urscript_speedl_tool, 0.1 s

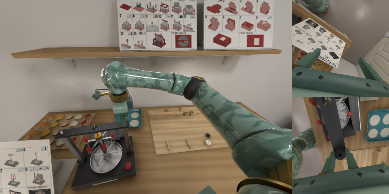R -96 325 300, 0 100 0, -20 0 98, 29. L -722 191 45, 0 100 0, -91 0 -43, 110. Base. Head -25 34. Camera 1543, 0 55 83, 100 0 0

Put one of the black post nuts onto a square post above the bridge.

speedl(in_tool([0.000, 0.000, 0.000, 0.00, 0.00, 0.00]), a=5) # right
rq_move(211) # right
speedl(in_tool([0.000, 0.000, 0.000, 0.00, 0.00, 0.00]), a=5) # left
rq_move(0) # left
set_base([0.000, 0.000, 0.00])
set_head([0.00, 0.00])
